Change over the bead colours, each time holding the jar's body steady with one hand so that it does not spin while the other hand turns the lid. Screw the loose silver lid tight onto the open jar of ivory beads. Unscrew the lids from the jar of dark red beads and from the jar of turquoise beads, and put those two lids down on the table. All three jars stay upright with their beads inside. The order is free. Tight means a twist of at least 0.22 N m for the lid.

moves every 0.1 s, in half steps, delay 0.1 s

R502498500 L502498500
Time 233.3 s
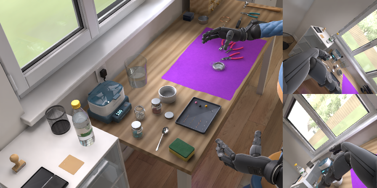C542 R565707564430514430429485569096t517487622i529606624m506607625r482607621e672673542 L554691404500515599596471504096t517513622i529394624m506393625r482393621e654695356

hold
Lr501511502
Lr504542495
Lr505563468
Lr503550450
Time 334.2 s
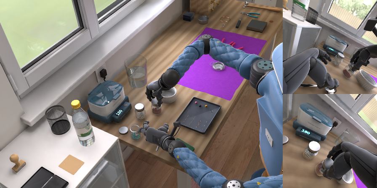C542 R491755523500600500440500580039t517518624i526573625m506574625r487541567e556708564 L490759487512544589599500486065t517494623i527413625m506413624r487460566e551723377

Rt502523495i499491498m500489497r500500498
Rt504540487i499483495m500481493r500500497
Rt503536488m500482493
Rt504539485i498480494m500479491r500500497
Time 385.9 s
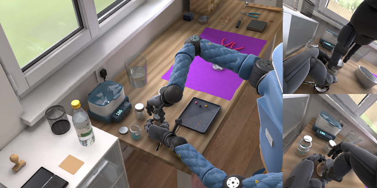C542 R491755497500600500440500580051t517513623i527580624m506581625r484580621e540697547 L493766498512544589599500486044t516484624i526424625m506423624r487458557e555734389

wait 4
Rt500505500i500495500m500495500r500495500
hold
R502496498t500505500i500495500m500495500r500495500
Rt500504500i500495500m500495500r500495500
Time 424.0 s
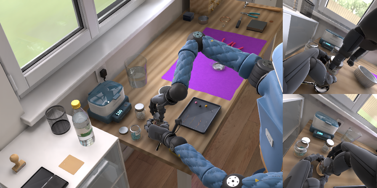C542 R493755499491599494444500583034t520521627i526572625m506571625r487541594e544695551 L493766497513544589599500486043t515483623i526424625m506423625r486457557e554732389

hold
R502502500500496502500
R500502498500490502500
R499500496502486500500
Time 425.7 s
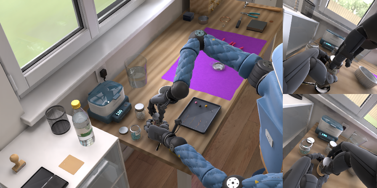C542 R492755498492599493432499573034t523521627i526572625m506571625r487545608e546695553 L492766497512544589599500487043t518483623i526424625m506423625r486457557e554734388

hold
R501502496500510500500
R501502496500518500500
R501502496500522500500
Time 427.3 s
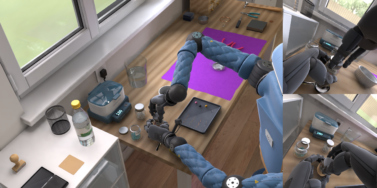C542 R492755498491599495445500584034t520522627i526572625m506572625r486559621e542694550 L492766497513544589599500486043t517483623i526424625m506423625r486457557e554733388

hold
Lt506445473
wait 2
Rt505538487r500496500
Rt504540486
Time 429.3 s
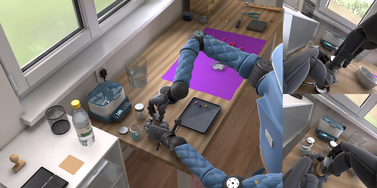C542 R492755498492599493431499572034t522521626i526572625m506572625r487555621e546695554 L492766497512544589599500487043t516483623i526424625m506423625r486457557e555734388

hold
R503498493500496500500
hold
R503498495498496500500
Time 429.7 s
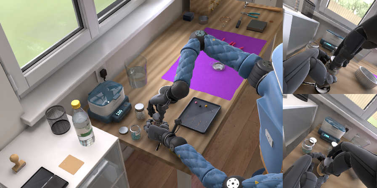C542 R492755498493599493427499568033t522522626i526572625m506572625r487555621e547696555 L492766497512544589599500487043t516483623i526424625m506423625r486457557e555734388

R503498495498492500500e505494505
R503498495500486500500
R503498495500484500500
R503500495498486500500
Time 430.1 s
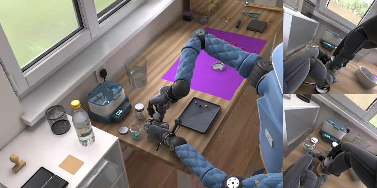C542 R492755498493599493423499564033t522523626i526571625m506572625r487555621e548695555 L492766497512544589599500487043t516483623i526424625m506423625r486457557e555734388

R503498495500490500500
hold
hold
hold
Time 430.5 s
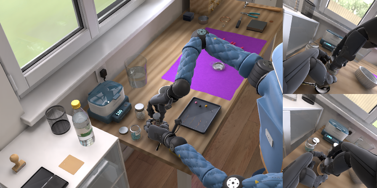C542 R492755498493599493420499560032t523523626i526571625m506572625r487555621e549695557 L492766497512544589599500487043t516483623i526424625m506423624r486457557e555734388

Rt497540486
Rt493541485
Rt490541485
hold
R504498497t493542484m500478492 Lt508444473i498529491
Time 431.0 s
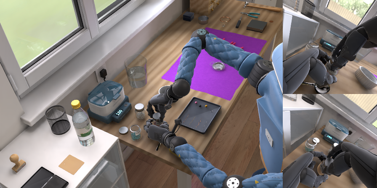C542 R492755497493599492420499560033t519523626i526571625m506574625r487557621e549695557 L492766497511544589599500487043t516483623i526424625m506423624r486457557e555734389

Rr500497499
hold
Li498528492m500527490
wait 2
R506500497500490500500
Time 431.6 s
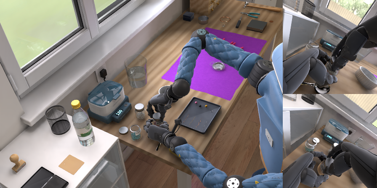C542 R492755497493599492420499561033t517523626i526571625m506574625r487557622e549695557 L492766497511544589599500488043t517484624i526425624m506424624r486457557e555735389

R506502499500484500500
R506502499500482500500
R506504499500480500500
R506504499500480500500
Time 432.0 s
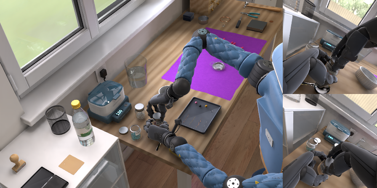C542 R492755497494599491417500555033t518523626i526571625m506575625r487557621e550696558 L492767497511544589599501488043t517484624i526425624m506424624r486457557e555735389

R508504498502482500500t506539486r500498499
R507504497502486500500t504540486r500498499
Rt500539486r500498499
Rt492539486m500479493
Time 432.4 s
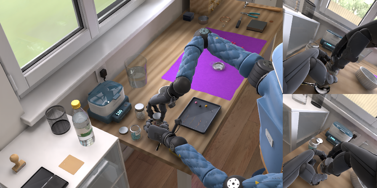C542 R492756498494599491412499548032t523524626i526571625m506574625r487555620e552697560 L492767497511544589599500488043t517484624i526425624m506425623r486457557e555735389

Rt488540485r500500501
Rt487540485
Rr500500501
Rt489540484m500477492
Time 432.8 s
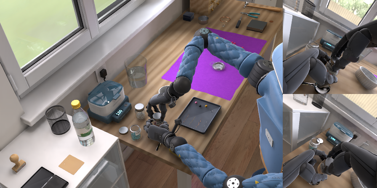C542 R492755497494599491412499547033t519524626i526571625m506575626r487556621e552697560 L492767497511544589599500488043t517484624i526425624m506425623r486457557e555735389

hold
Rr500497499 Li498527492m500525492
Rr500496498
hold
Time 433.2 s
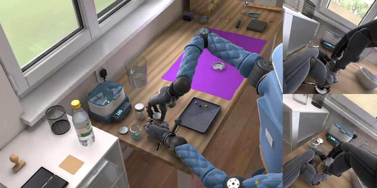C542 R492755497494599491412499548033t518524626i526571625m506575626r487556622e552697560 L492767497510544589599500488043t518485624i526425624m506425623r486457557e555735389

hold
R506502497t514537488r500499500
Rt532533490i498479494m500479493r500502501
Rt532533490
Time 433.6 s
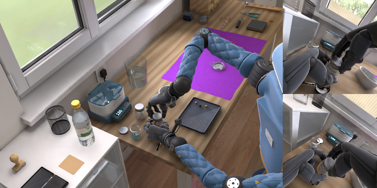C542 R492756498494599492412499547031t504524624i526572625m506572625r487554621e552697560 L492766497511544589599500487043t517484624i526425624m506424624r486457557e555735389

Rt529535488m500484494 Lt507444473i498528492m500527490
Rm500487496 Li498529491m500529488
Rt509539486m500489496
R504500497498508498500
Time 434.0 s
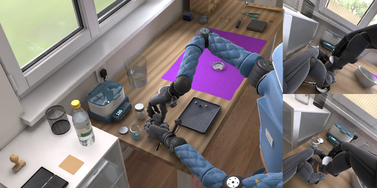C542 R493756498494599492411499545029t536524625i526571625m506568624r487556621e553697561 L492766497513543589599500486043t514482623i526423625m506422625r486457557e554732388

R506496499498516498500
R504496501500522498500
R504494501500522500500
R504494501498522500500 Lt511446474i498530491m500531488
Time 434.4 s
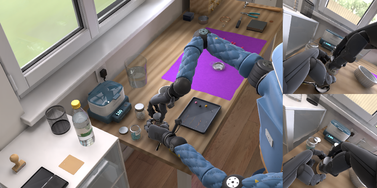C542 R493756499494599492417499556030t532524625i526572625m506570624r487556621e551697559 L493766497513544589599500486043t513482623i526423625m506422625r486457557e554733388

R504494501498520500500
hold
hold
hold
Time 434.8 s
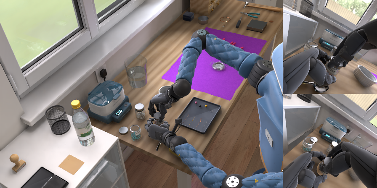C542 R493756499493599492423499564030t531524625i526572625m506571625r487556621e549697557 L493766498513544589599500485043t514482623i526423625m506422625r486457557e554733388

R502494498500502500500t499518496i499489498m500493498
Rt500501500i500500501m500499500
Rt500499500i500501500m500501500
Rt501499500i500501500m500501500
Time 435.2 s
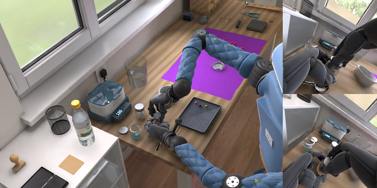C542 R493756499493599492423499564033t531523625i526573626m506572625r487556621e549697557 L493766498513544589599500485043t515482623i526423625m506422625r486457557e554733388

Rt501499499i500501499m500502499
Rt499498499i500502499m500502499r500497498
Rt493491499i501507499m500508500r501481474 Lt510445473m500530488
Rt488488499i501513499m500512500r501480460
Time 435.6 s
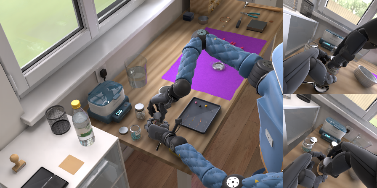C542 R493755499493599492423499564039t531520624i526576625m506575624r487553619e549696557 L493766498513544589599500486043t516482623i526423625m506422625r486457557e554733388

Rt489492499i501508500m500508500r500489463
Rt493497500i500502500m500502500r499501474
Rt496500500i500497500m500498500r500502488
Ri500497500r500503492
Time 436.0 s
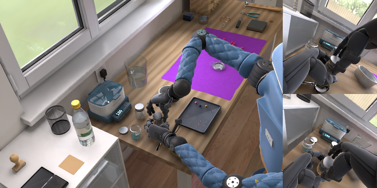C542 R493755499493599492423499564057t519511624i527585625m506584624r487537573e549696557 L493766498513544589599500486043t517483623i526423625m506423625r486457557e555733388

Rr500502496
Rr500502497
R502496500502506498500
R502496498505516495500r500500499e479486477
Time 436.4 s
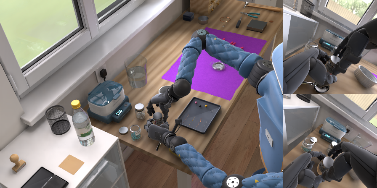C542 R493755499493599492424500565055t517511624i527582625m506582625r487540568e549696557 L493766498513544589599500486043t517483623i526423625m506423625r486457557e555733388

R499496496507522495500
R499494496507524495500
R501496496505524493500
R499496496505524493500
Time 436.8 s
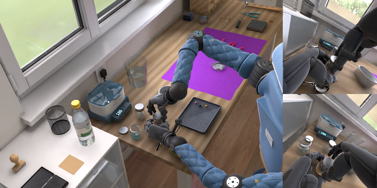C542 R493755499497600497436500577055t517511624i527582625m506582625r487540567e544694551 L493766498513544589599500486043t517483623i526423625m506423625r486457557e555733389

R500496498505518495500
R502498498
hold
R502498500
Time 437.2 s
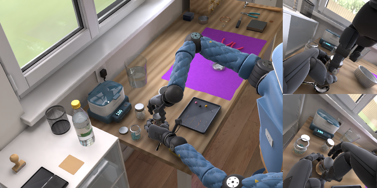C542 R493755498500600500444500583055t517511624i527582625m506582625r487540567e541693547 L493766498513544589599500486043t517483623i526423625m506423625r486457557e555733389

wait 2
R498496500t500505500i500495500m500495500
R494496503
Ri500495500m500495500
Rt500504500i500495500m500495500
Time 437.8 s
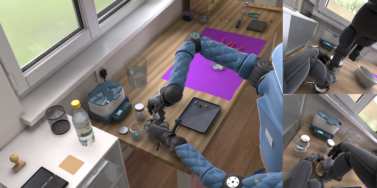C542 R492755499500600500444500583048t517514624i526579625m506579625r487540567e541694547 L493766498513544589599500486043t517483623i526423625m506423625r486457557e555733389

Rt500499500i500495500m500495500
Ri500495500m500495500
Ri500495500m500495500
Ri500495500m500495500
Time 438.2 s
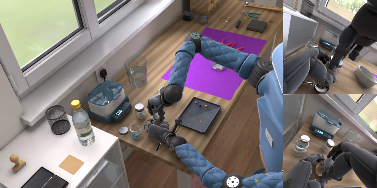C542 R492755499500600500444500583042t517514624i526573625m506573625r487540567e541694547 L493766498513544589599500486043t517483623i526423625m506423625r486457557e555733389

Ri500495500m500495500
Rt500503500i500499500m500499500
Rt501524495i499491497m500491496r500500498
Rt504545485i498480493m500481491r500500497
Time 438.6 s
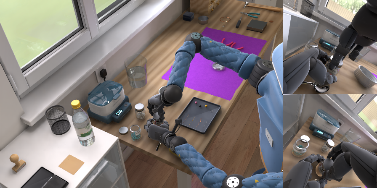C542 R492755499500600500444500583039t517513624i526569625m506569625r487540567e541694547 L493766498513544589599500486043t517483623i526423625m506423625r486457557e555733389

Rt507556474i498472489m500474487r500500497
Rt507553475m500474487r500500497
Rt507554474i497470488m500471486r500500497
Rr500500497
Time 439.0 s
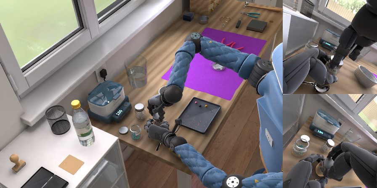C542 R492755499500600500444500583034t516519623i526569624m506569624r487540563e541694547 L493766498513544589599500486043t518483623i526423625m506423625r486457557e555733389

Rr500500497
hold
R504494499r500501497
Lt507445473i498531490
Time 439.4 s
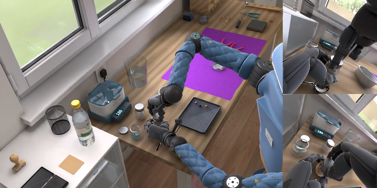C542 R492755499500600500444500583034t516518623i525568624m506569624r487540560e541694547 L492766498512544589599500486043t518483623i526423625m506423625r486457557e555733389

hold
Rt509554474r500501499
hold
R502494498500498500500
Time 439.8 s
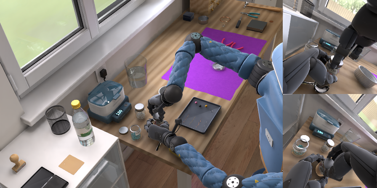C542 R492755499500600500444500583034t516518623i525569624m506569624r487542557e541694547 L493766498512544589599500486043t518483623i526423625m506423625r486457557e555733389

R502494498500492500500 L506500497
R504494499500488500500 L506502499
R504494499500486500500
R504494497500486500500
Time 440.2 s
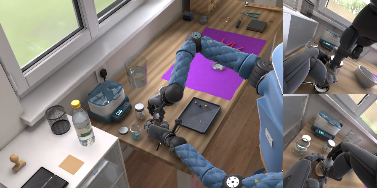C542 R492755499500600501438499578033t519518624i525569624m506568624r487542557e542694549 L492766498512544589599500486043t518483623i526424625m506423625r486457557e555733389

R504494497500486500500
R504494497500486500500
R504494497498488500500
R504494497498488500500
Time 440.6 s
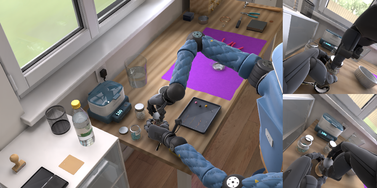C542 R492755499499600501432499573033t521518624i526569625m506567624r487542557e543694550 L492766498512544589599500486043t518483623i526424625m506423624r486457557e555734389

R504494497500490500500t502554473m500474487r500501499 Lt505445473i498530491m500528489
R504494497500490498500
R504494497500490498500
R504494497500490500500e505492505
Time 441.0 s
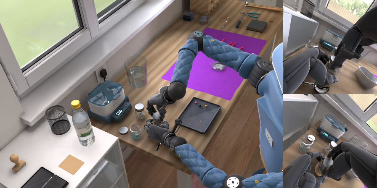C542 R492755499500600500427500569033t522519623i526570625m506568624r486543556e544694552 L492766498512543589599500487043t518483623i526424625m506424624r486457557e555734389

R504494497500490500500
R504494497500490500500
Rt500553474i497468487
R503494495498492500500
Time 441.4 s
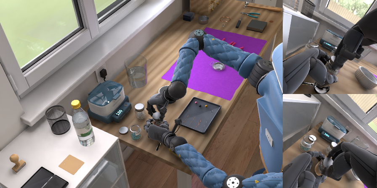C542 R492755499500600501424499565033t522519623i526570625m506568624r486543556e545694553 L492767498511543589599500487043t518484623i526424625m506424624r486457557e555734389

R503494495498490500500
R506494497t499553474 L512500498
hold
hold
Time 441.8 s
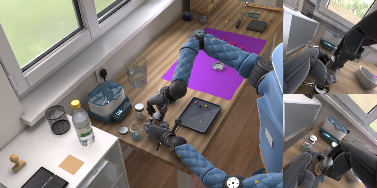C542 R492755499499600500423499563033t522519623i526570625m506568624r486543556e546694553 L492767498511543589599500488043t518484624i526425624m506424624r486457557e555735389

R504494497500494498500t498553474 Lt504444473i498528491
R504494497500492498500
R505494495500490500500
R505492495500490500500
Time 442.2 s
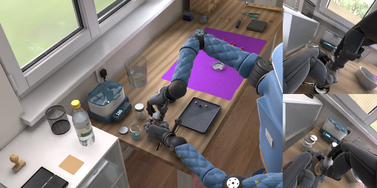C542 R492755499500600500422500562033t522519623i526570625m506568625r486543556e546694554 L492767498511543589599500488043t517484624i526425624m506425624r486457557e555735389

R504494497500490500500t497553474m500473486 Li499527492m500526491
R504494497500490500500
R504492497500490500500
hold
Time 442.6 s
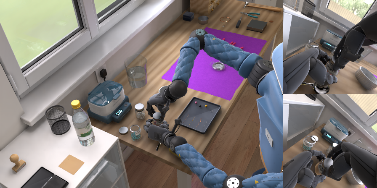C542 R492755499499600500419499559033t521519623i526569625m506568625r486543556e547694554 L492767498511543589599500488043t517485624i526425624m506425623r486457557e555735389

Rt499552474i498471488m500470485
R506494497500494498500
hold
hold
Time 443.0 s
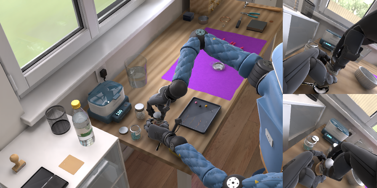C542 R492755499499600500418499558033t517519623i525568625m506570625r486543556e547694555 L492766498511543589599500487043t516485624i526426624m506425623r486457557e555735389

R506494499500508500500t500541485i498478492m500476489 L511498494
R506494499500518500500t499515497i500492498m500491497
R506494499500520498500t500499500i500501500m500500501 L509498494
R506494499500520498500t500499500i500501500m500501500
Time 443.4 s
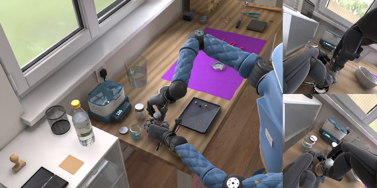C542 R492755499499600500424499565035t517518624i525568625m506571625r486543556e546694553 L492766498512543589599500487043t515484623i526425624m506424624r486457557e555735389

R506494497500512500500t500499500i500502500m500502500
R506494497t500499499i500502500m500502499
R504482499500494500500t500497499i500505500m500505499r500499502
R504466501498488500500t500494499i501511499m500509499r500499505
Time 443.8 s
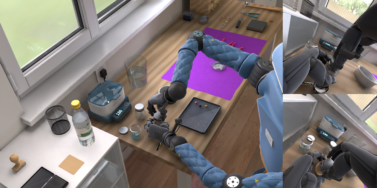C542 R493754499499600500429499570041t517515623i526572625m506573625r486543556e544694551 L493766498513544589599500486043t513484623i526425624m506423624r486457557e555733389

R507460507491484506500t500490500i501515499m500513499r500497506 Lt510444473m500528489
R513462514480480514500t500492501i501512500r500498506
R516468521474482521500t500496501r500499505
R516476521474486521500i500501500m500502500r500500504
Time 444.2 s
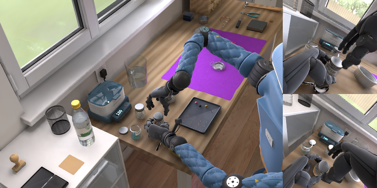C542 R494746501492599489420500560064t517506623i527587625m506586624r487540563e552694559 L493766498513543589599500486043t513483623i526425624m506423624r486457557e555733389

R510486512484492513500
R504494501495496505500 Lt511444473i498528491
hold
L506500497
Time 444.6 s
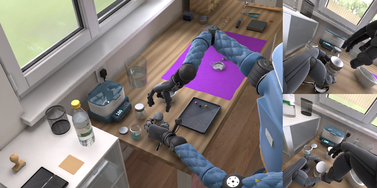C542 R495744502485597479417499556065t517506624i527587624m506587624r487540566e562699567 L493766498513543589599500486043t514484623i526425624m506423624r486457557e555733389

hold
hold
R504498499
R502500500
hold
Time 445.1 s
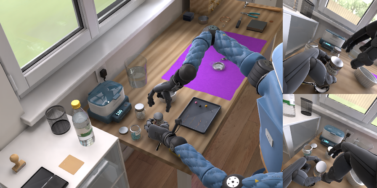C542 R496745503485597479417499556065t517506624i527587624m506587624r487540566e562699568 L493766497513544589599500486043t514484623i526425624m506423624r486457557e555733388

L506500499t511444472i498528491
hold
hold
Ri500501501m500499500
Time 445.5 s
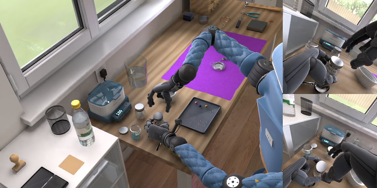C542 R495745503485597479417499556065t517506624i527587624m506587624r487540566e562699568 L492766497513544589599500486043t516484623i526424624m506423624r486457557e555733389

Rt500496500i501506501m500489498
Rt500489500i501512501m500468482
Rt500484499i501515499m500462464
Rt500486498i501511498m500472460
